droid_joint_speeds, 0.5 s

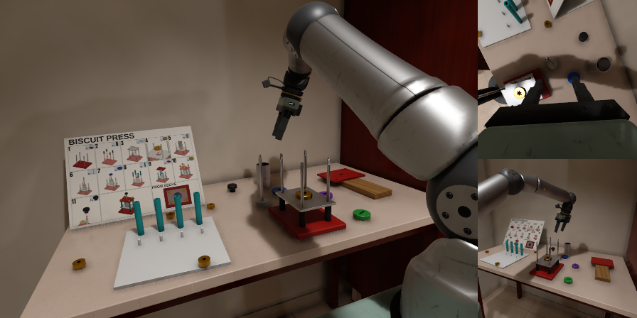R joints -4 52 -41 59 52 84 74, 699 -101 235, 11 33 -94, 95 -32 0, 60. Torso joints 517. Base. Camera -114 316 387, 92 -31 -24, -34 -94 -6

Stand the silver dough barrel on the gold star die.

[0.00, 0.25, -0.06, -0.14, 0.45, -0.56, 1.00, 0.46, -0.002, 0.000, 0.000, 0.000]
